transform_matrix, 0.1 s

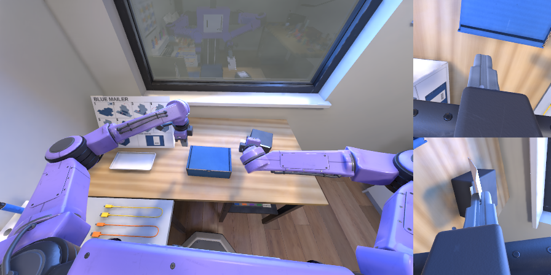R 537 -154 178, 81 -13 -57, 57 -9 82, 0. L 529 150 146, 0 0 -100, -100 -2 0, 0. Base. Head 5 50. Camera 127 7 685, 64 6 -77, 9 -100 0
right matrix: 0.155 0.567 0.809 0.537 0.988 -0.089 -0.127 -0.154 0.000 0.819 -0.574 0.178; gripper: 0.000
left matrix: 0.021 -1.000 0.004 0.529 -1.000 -0.021 0.000 0.150 0.000 -0.004 -1.000 0.146; gripper: 0.000
base: 0.000 0.000 0.000
head: 0.088 0.871

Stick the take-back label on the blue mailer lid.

right matrix: 0.077 0.573 0.816 0.497 0.997 -0.044 -0.063 -0.089 0.000 0.819 -0.574 0.180
left matrix: 0.020 -1.000 0.004 0.529 -1.000 -0.020 0.000 0.150 0.000 -0.004 -1.000 0.146
base: 0.000 0.000 -0.001
head: 0.087 0.873
